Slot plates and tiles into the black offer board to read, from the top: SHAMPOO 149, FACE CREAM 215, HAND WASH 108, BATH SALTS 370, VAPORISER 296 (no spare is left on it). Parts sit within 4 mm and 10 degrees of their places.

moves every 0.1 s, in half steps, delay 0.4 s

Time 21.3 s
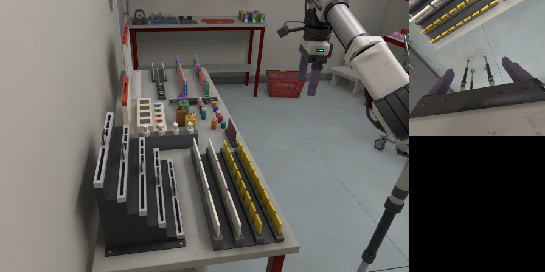C531 R574580456501600500506499600110e591559376

hold
R500496500
R500484500e500484500
R500466500e500466500
R500452500e500454500
R500446500e501452503
R500452500e499454502
R500452500e499454502
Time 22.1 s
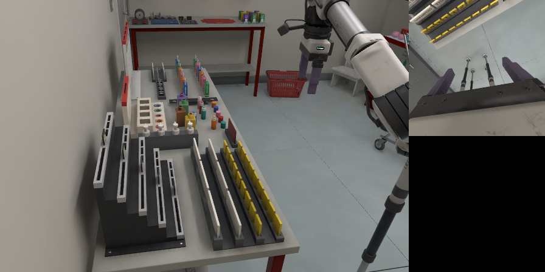C531 R574577456501600501506499600110e591556376

R500456500e500456500
R500458500e500458500
R500460500e500458500
R500460500e500458500
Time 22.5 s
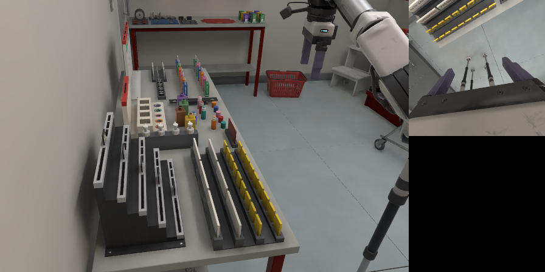C531 R574566456501600501506499600110e591547376

R500466500e499462497
R500482500e499474496
hold
hold
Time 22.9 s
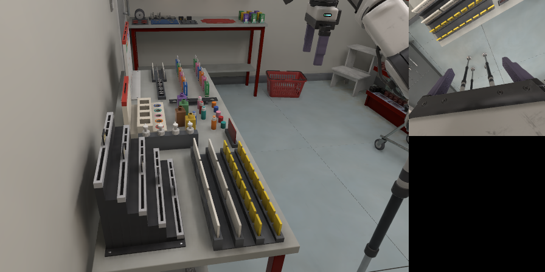C531 R574558456501600500506499600110e591538376

hold
hold
hold
B504498500
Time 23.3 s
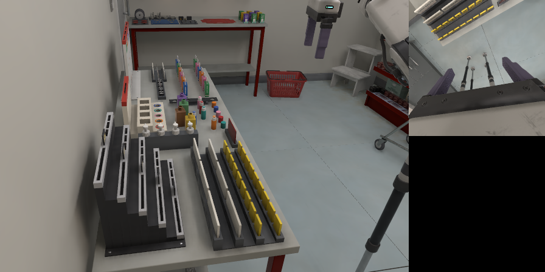C531 R574556456501600500506499600110e591535376

B515493500
B529487500
B541482500
B551477500
B557474500
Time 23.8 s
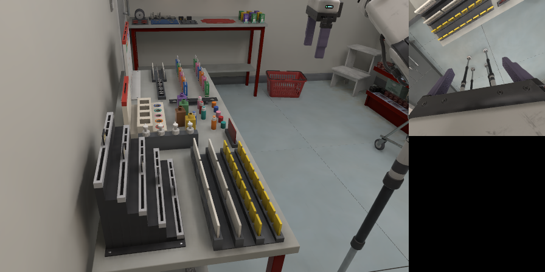C531 R572555457501600501506499600110e589534377

B559474501
B556475501
B551477500
B542481500
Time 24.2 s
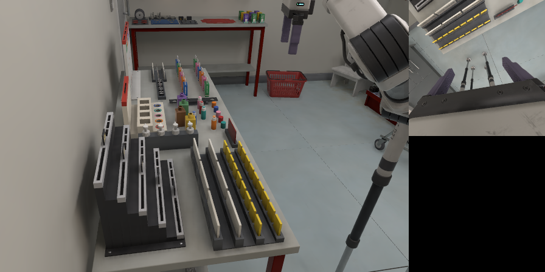C531 R553555467501600501506499600110e570534387

B530486500
B517492500
hold
hold
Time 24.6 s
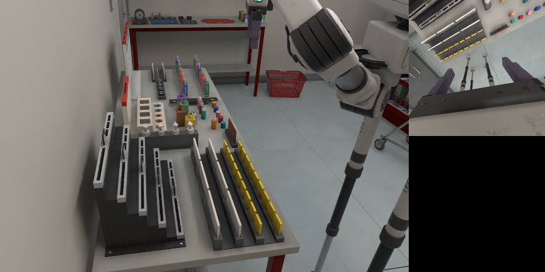C531 R532556478501600500506500600110e550534397

hold
hold
hold
hold
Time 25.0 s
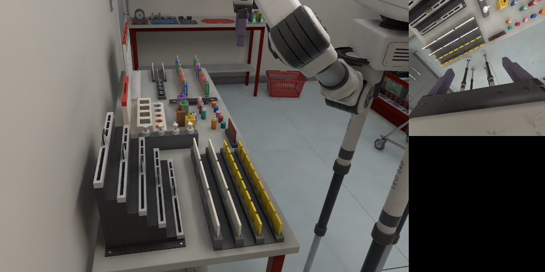C531 R528555480501600500506499600110e545534400

hold
R500518481500480500460
R497538461500460500460
R498556439500450500460
R498566426500450500500
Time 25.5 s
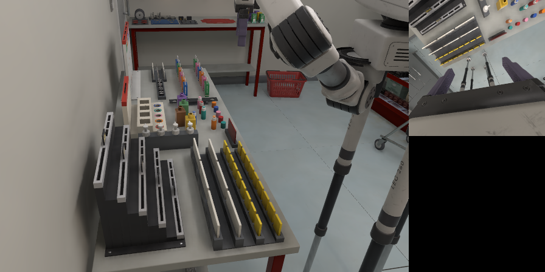C531 R528555480501600501506499600110e546534400

R497580415500450500460e568538425
R495588408500450500460e576542425
R496590406500450500460e579548430
R496590406500450500460e578550439
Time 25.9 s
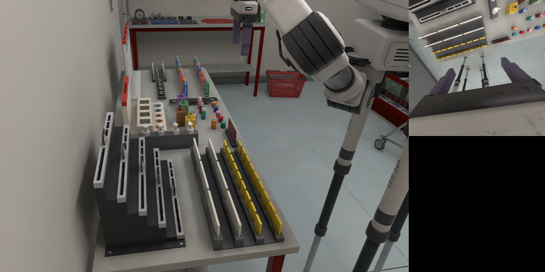C531 R528564471501600500479500598090e554539389

R496592406500452500463e580552446
R498592407500452500500
R497592409500450500500
R497592409498450499500
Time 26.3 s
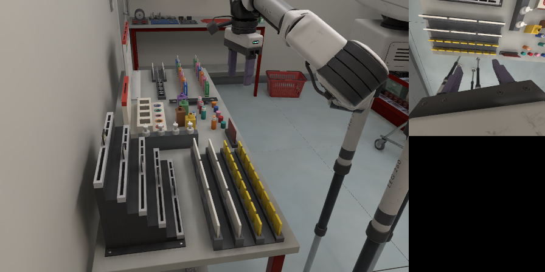C531 R526582453501600501446500584053e569548374

R497592411498450499500
R495594410499450502500
R497596411499450502500
R497594415499450502500
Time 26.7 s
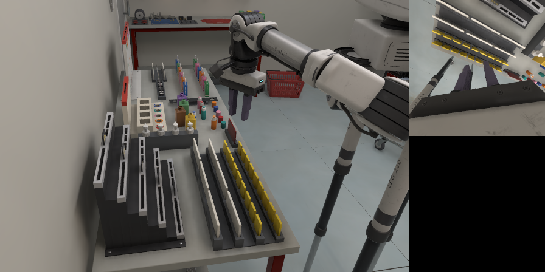C531 R525601434501600501420500560024e585559365

R496586427498452499500
R496574440498452499500
R499560458500450500500
R500548473499452502500
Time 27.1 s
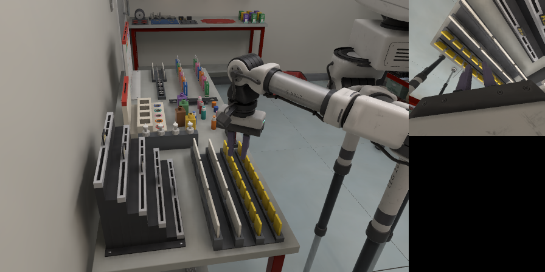C531 R524621415500600501404500528024e598569362

R500534487497470501500
R499524497
R499514502
R500508500500500500500
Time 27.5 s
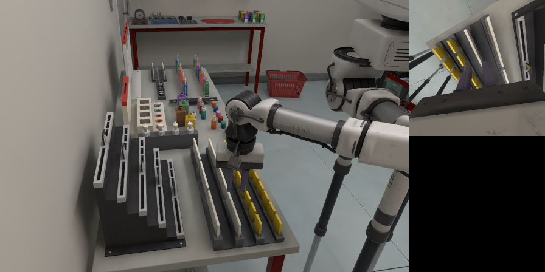C531 R524635404500600501400500493024e603574361

hold
hold
hold
R497514497502498501500
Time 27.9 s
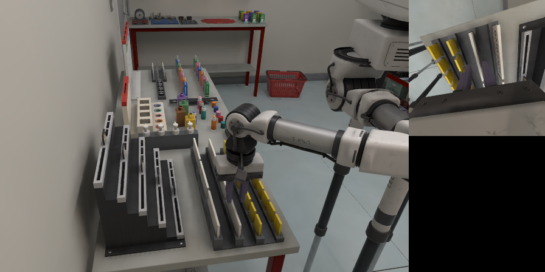C531 R524640403500600500401500484024e603575361

R495528494502496501500
R497540495503496499500
R498542499
R500536500
R500524500
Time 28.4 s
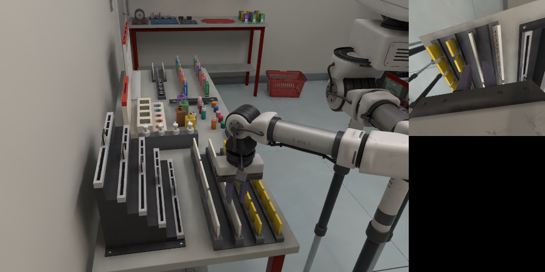C531 R523642403500600500401500483024e603577361

R500512500
hold
hold
R500500500500500500476
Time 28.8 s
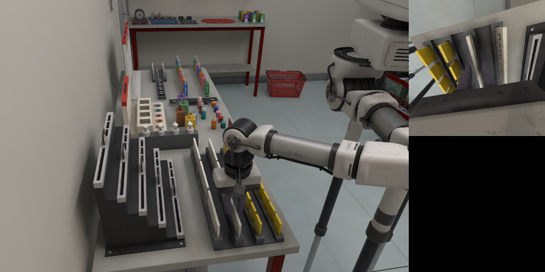C531 R523650402501600501402501482024e602581361

hold
hold
hold
hold
hold
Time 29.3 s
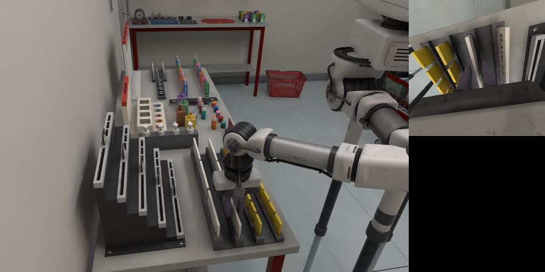C531 R523651402501600501402501482024e602581361

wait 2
R500476500
R494452500
R473432498
R449424496
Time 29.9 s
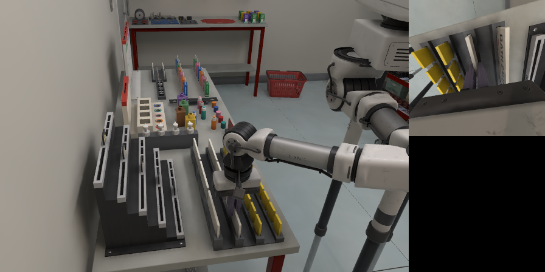C531 R523651402501600501402501482005e602581361

R419416497
R401414496
R388416496
R386420495
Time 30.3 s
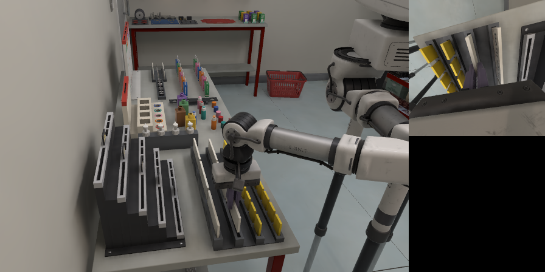C531 R520640402500600501402501482005e598575361

R382424496
R380426496497500501500
R380428496
R378432495
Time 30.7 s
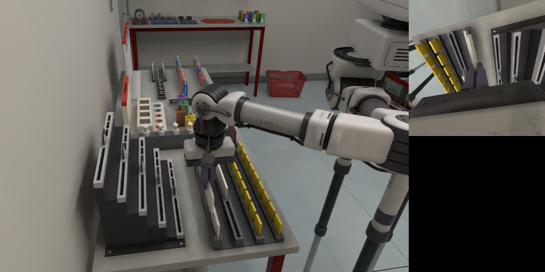C531 R499623402501600502402501482005e579566365

R376436494
R376440494
R389450494
R403464495
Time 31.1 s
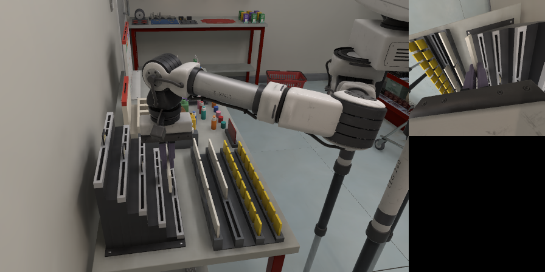C531 R475608401501600502402501482005e557560376

R427484494
R447502496
R472516495
R489520496
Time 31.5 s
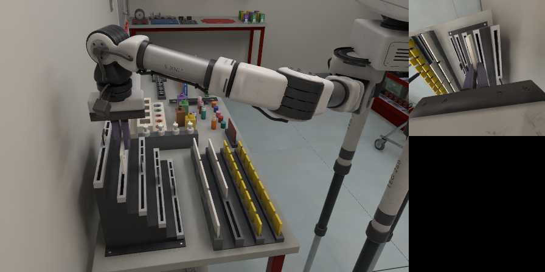C531 R451596401501600503402501483005e537557395

R499518497
R501512498
R500508500
R500504500
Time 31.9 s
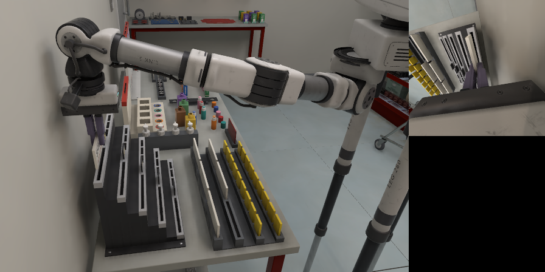C531 R442597401500600502402501483005e530559403

hold
hold
R503510499
R503520499
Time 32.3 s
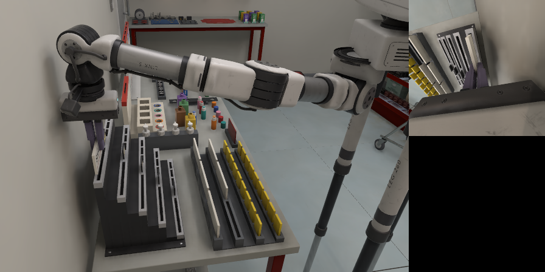C531 R442599400500600502402500482005e530559402

R503524499
R500518500
R500516500
R500516500
R500512500
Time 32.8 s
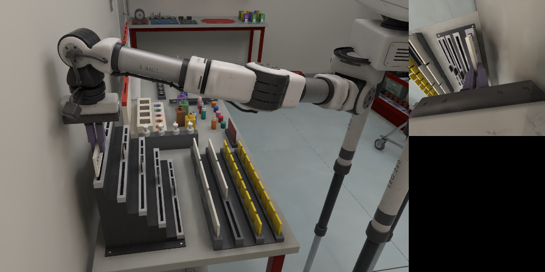C531 R442602400500600502402500482005e531561400

hold
R500504500500500500500
hold
R500504500500500500519
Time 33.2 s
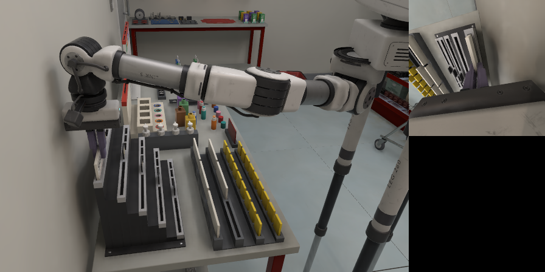C531 R442605400500600502402500482005e531562399

hold
hold
hold
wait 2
R500496500
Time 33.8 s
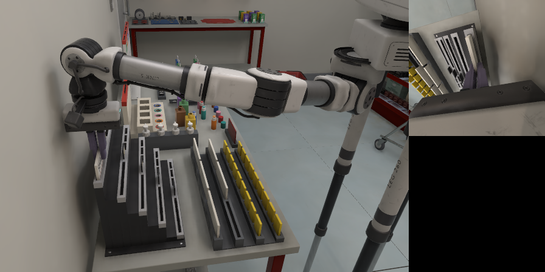C531 R442605400499600502402500482005e531562399

R500476500
R502452501
R516436503
R534440506
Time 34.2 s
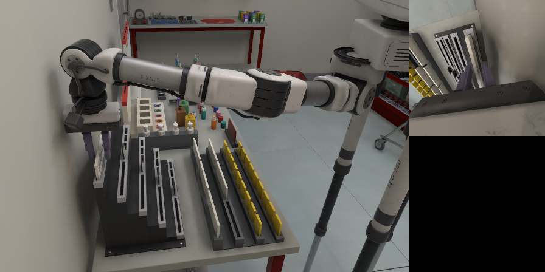C531 R442605400500600502402500482024e531562399

R562478511
R588516515
R605542519
R613548521
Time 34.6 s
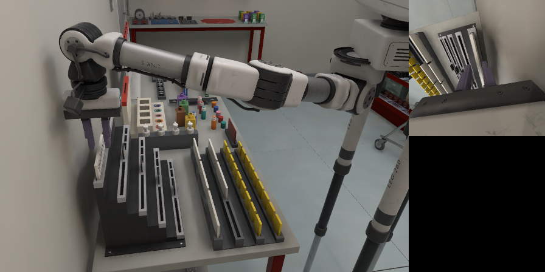C531 R445594401500600502402500482024e533557399

R614554523
R615558522
R613560521
R613560521
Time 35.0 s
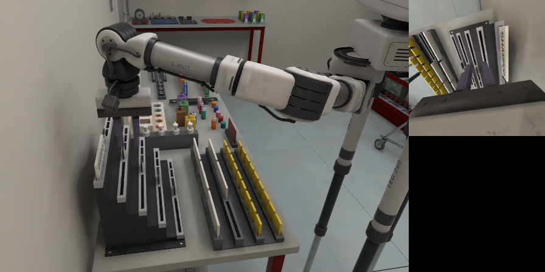C531 R465600404499600501402499482024e551557381

R610560522
R610562522
R610564522
R609566520
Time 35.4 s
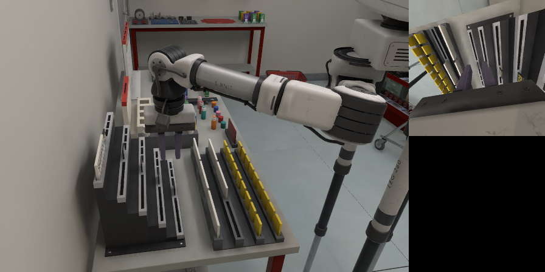C531 R488612408499600501402499482024e569561370

R607568519
R605568520e580536485
R595564519e573538489
R579560516
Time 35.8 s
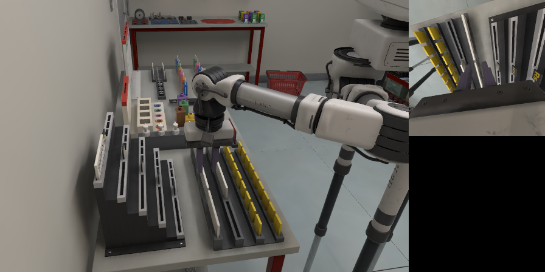C531 R510624412500600500402500482024e586566364

R557550512
R537544508
R520532504
R508522502
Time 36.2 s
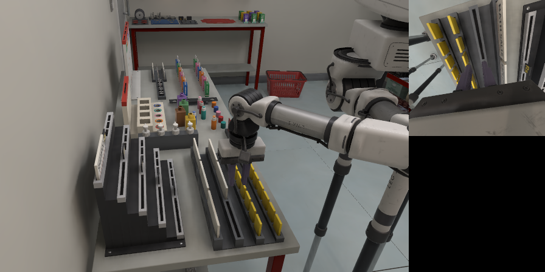C531 R529638415500600500402500482024e601573361

R503512499
hold
hold
hold
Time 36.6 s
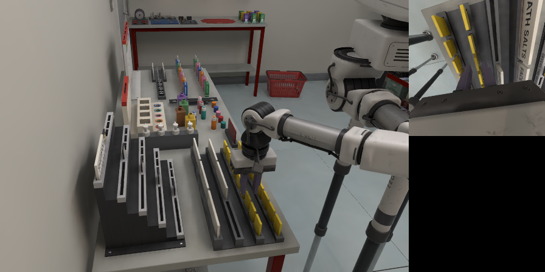C531 R535645416500600500402500482024e605576361

R497520501
R497536501502500501500
R497538501
R500524500
R500512500
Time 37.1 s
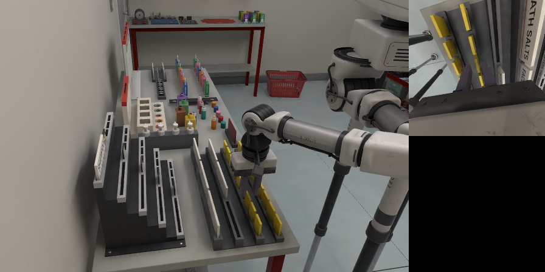C531 R535646416500600500402500482024e605577361

hold
hold
R500500500500500500476
hold
